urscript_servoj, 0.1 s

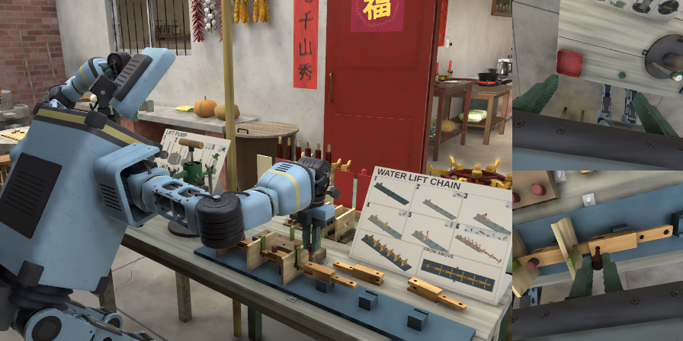R joints 134 102 -93 102 90 -98 -1, 342 -614 112, 0 1 -100, 1 -100 -1, 15. L joints 161 54 -84 109 -54 116 -116, 389 270 368, 0 0 -100, 0 -100 0, 110. Torso joints 320. Base. Camera -575 -1212 648, 73 62 -29, 65 -76 -2
servoj([2.3333, 1.7864, -1.6294, 1.7800, 1.5631, -1.7053, -0.0104]) # right
rq_move(220) # right
servoj([2.8050, 0.9381, -1.4636, 1.8937, -0.9454, 2.0175, -2.0162]) # left
rq_move(0) # left
set_torso([0.320])
set_base([0.000, 0.000, 0.0000])

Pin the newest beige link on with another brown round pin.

servoj([2.3302, 1.7859, -1.6325, 1.7812, 1.5627, -1.6988, -0.0096]) # right
rq_move(255) # right
